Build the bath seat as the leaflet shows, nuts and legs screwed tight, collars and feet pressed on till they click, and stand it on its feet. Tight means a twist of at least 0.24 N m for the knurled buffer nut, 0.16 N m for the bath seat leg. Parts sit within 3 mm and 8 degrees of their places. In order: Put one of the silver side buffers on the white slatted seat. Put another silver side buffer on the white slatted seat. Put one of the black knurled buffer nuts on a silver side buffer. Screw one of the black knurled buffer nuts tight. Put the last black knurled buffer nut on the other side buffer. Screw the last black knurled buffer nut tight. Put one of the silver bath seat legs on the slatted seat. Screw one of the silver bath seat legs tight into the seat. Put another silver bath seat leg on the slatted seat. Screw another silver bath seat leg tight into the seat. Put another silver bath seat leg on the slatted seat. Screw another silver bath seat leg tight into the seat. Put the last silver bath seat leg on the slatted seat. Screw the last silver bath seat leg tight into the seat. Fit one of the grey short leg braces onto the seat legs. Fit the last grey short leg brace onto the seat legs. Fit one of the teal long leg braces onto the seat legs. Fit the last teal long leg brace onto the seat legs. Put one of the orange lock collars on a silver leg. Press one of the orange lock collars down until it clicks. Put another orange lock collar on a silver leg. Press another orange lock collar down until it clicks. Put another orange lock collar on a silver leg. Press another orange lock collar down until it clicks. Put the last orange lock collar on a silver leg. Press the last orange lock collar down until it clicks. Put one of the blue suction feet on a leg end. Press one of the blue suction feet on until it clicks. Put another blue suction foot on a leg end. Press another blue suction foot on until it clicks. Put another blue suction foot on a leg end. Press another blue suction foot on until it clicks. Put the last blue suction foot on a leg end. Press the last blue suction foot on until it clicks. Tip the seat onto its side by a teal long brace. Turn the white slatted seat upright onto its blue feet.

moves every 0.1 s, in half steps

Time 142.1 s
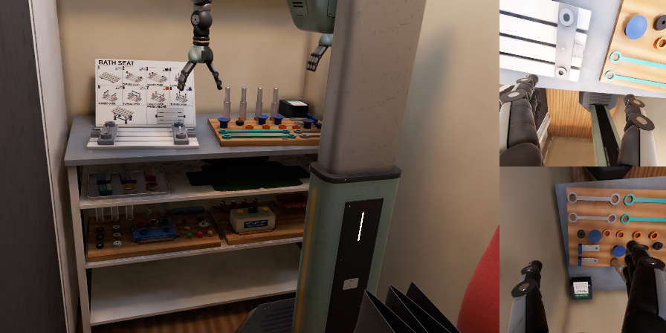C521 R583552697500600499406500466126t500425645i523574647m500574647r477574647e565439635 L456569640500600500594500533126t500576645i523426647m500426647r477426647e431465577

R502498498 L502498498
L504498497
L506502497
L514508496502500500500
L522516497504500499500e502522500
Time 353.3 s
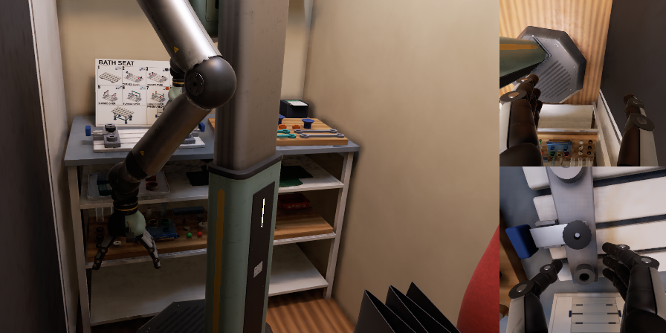C521 R433608659499600501405499469062t500459645i523538647m500539646r477539647e501508662 L428658481499600498404498471126t500576645i523426647m500426647r477426647e481534450

R501440494500466498500
R503466491500440498500
R503486491500420498500
R502496490500414498500
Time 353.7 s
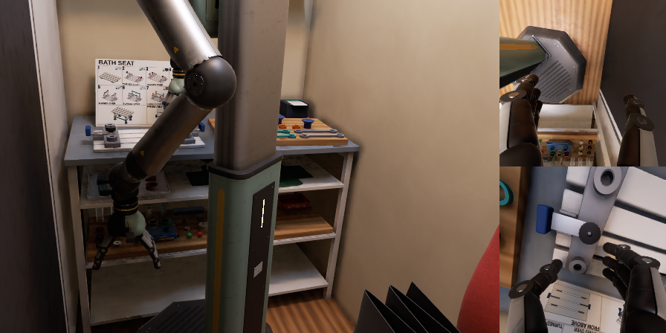C521 R434602657500600501430500428062t500459645i523539646m500539646r477539647e502504664 L428658481499600498404498471126t500576645i523426647m500426647r477426647e481534450

R500498488500412500500
R502498488500410500500
R504496489500410498500
R504496489500410498500
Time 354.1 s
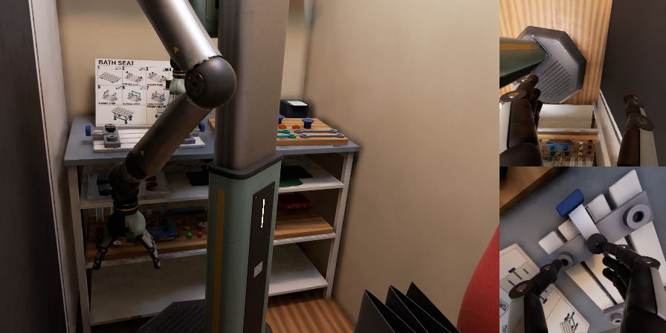C521 R434602655500600500492500400062t500459645i523539646m500539646r477539647e501503665 L428658481499600498404498471126t500576645i523426647m500426647r477426647e481534450

R502496490500410500500e499486506
R502498490500412500500
R502498490500410498500
R504498487500410498500
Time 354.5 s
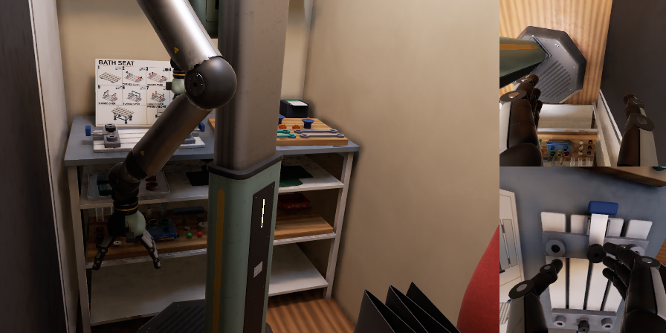C521 R435601653500600500557500418062t500459645i523539646m500539646r477539647e501501665 L428658481499600498404498471126t500576645i523426647m500426647r477426647e481534450

R502496488500410500500
R502496490500412500500
R504498489500410498500
R502498490500408498500
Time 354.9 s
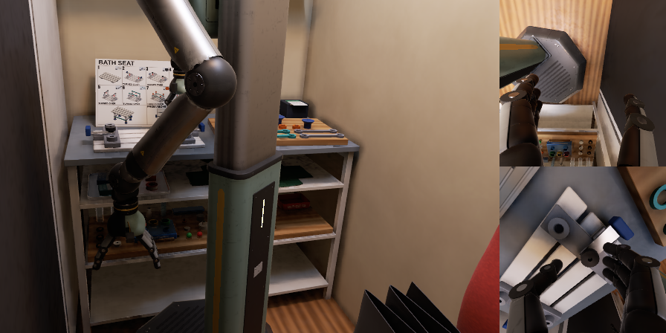C521 R436601652500600500596500472062t500459645i523539646m500539646r477539647e501500666 L428658481499600498404498471126t500576645i523426647m500426647r477426647e481534450

R502498488500410500500
R502496488500410500500
R504496489500410500500
R502498490500410498500
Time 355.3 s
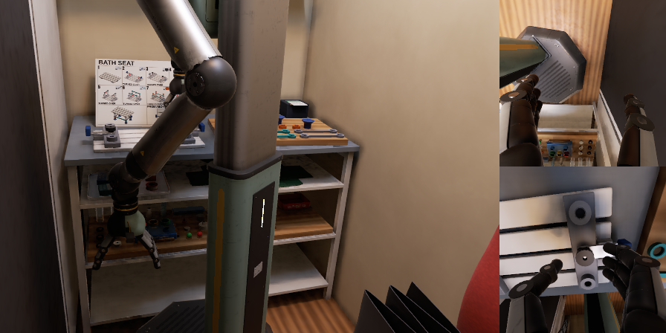C521 R436601650500600500592500540062t500459645i523539646m500539646r477539647e501499666 L428658481499600498404498471126t500576645i523426647m500426647r477426647e481534450

R502498490500412498500e495490505
R502498490500412500500
R502496490500414500500
R504496489500420498500
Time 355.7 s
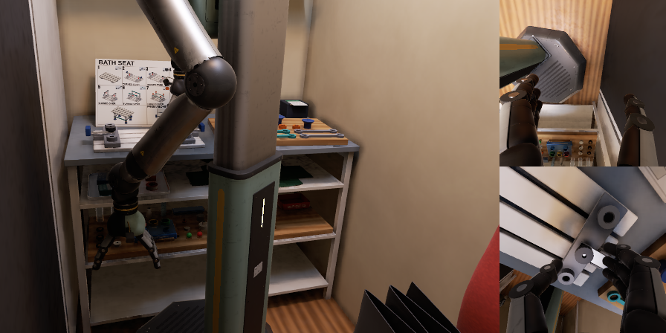C521 R436601648500600500548500588062t500459645i523539646m500539646r477539647e500497667 L428658481499600498404498471126t500576645i523426647m500426647r477426647e481534450

R503498491500434500500
R501498494500454500500
R501498496500470500500
R501498496500488500500
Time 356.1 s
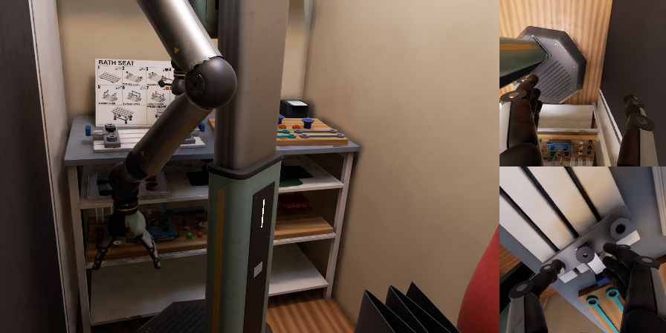C521 R437601647499600500519500598062t500459645i523539646m500539646r477539647e500497667 L428658481499600498404498471126t500576645i523426647m500426647r477426647e481534450

hold
hold
R504512499t500502500i500498500m500498500r500498500
R506526501t500505500i500495500m500495500r500495500
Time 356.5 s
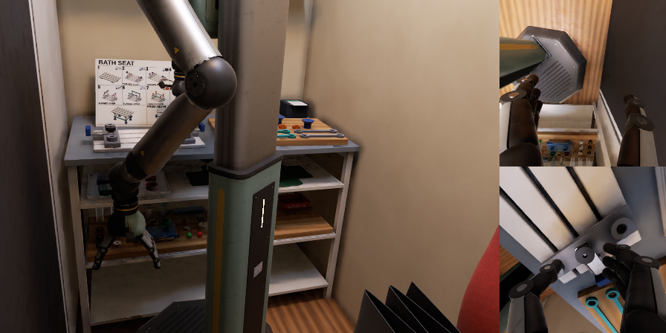C521 R437603647500600500519500598061t500459645i523539646m500538646r477539647e500497667 L428658481499600498404498471126t500576645i523426647m500426647r477426647e481534450

R506528501
R504526501500500500500t500505500i500495500m500495500r500495500
R502524498t500505500i500495500m500496500r500495500
R500518498t500502500i500499500m500499500r500499500
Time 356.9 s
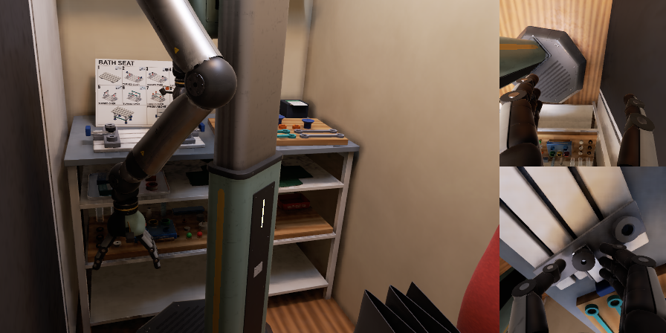C521 R438609647500600500519500598050t500465645i523533646m500533647r477533647e499500666 L428658481499600498404498471126t500576645i523426647m500426647r477426647e481534450

R500508498500500500500t500512498i500494499m500494499r500494499
R502502498t500502500i500498500m500498500r500498500
Rt500507499i500496500m500496500r500495500
Rt500497501i500501501m500501501r500501501
Rt500500501i500499500m500499500r500499500
